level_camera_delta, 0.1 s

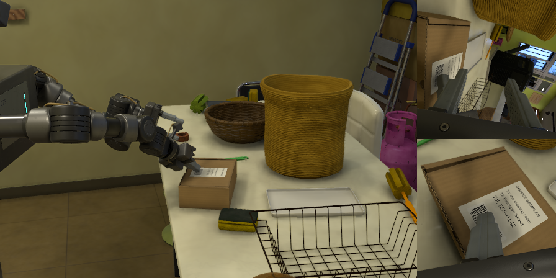R -53 710 1711, 59 64 49, 80 -39 -46, 0. L -113 606 1790, 94 31 -13, 31 -95 -4, 50. Base. Camera 800, -1 34 94, 100 2 0

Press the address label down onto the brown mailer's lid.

R500484499499499501540 L500500500500500500500 B500500500
